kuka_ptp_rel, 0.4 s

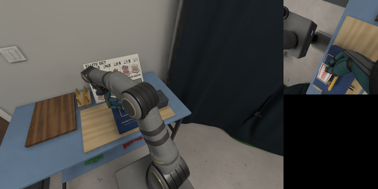R joints -10 30 12 78 -19 103 -46, 400 50 1044, -45 -81 -38, -3 43 -90, 0, tips 13 35 104, 17 43 105, 4 42 104. Torso joints 537. Base. Camera 13 125 1512, 64 -30 -71, -42 -91 0

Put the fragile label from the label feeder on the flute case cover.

PTP_REL {A1 5.97, A2 -1.02, A3 4.09, A4 2.61, A5 5.37, A6 -5.05, A7 -3.71}
